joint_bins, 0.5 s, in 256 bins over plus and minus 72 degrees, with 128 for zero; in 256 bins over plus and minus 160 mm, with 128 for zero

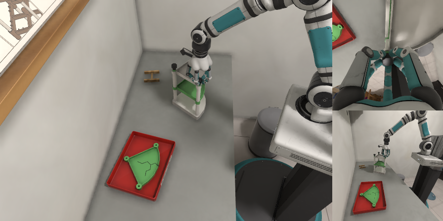R joints 3 21 111 0 48 153, 549 -29 292, -1 0 -100, -92 -40 1, 27, tips 0 -21 146, 20 -9 146, 15 16 146, -11 19 147, -20 -5 147. Torso joints 706. Base. Camera 233 787 1110, 34 -54 -77, -88 -48 -5

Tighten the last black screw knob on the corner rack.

128 122 126 128 135 110 93 128 114 128 141 124 128 135 139 128 119 138 128 115 122 128 128 128 128 128
